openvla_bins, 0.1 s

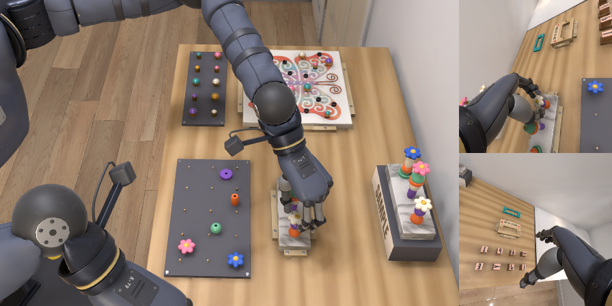R -81 222 677, 0 68 73, 91 31 -28, 96, tips 15 -12 123, 21 106 124, 4 106 125, -13 107 122, -28 104 102. L 125 116 1017, -1 68 73, -59 -59 54, 31, tips 16 -24 124, 25 -69 126, 6 -69 126, -10 -40 58, -22 -40 53. Camera 890, 0 -68 -73

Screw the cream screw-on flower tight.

128 128 128 128 128 128 255 128 128 128 128 128 128 128 128 128 128 128 128 128 128 128 128 128 128 129 109 108 97 128 128 128 128 128 128 128 128 128 128 128 129 128 128 129
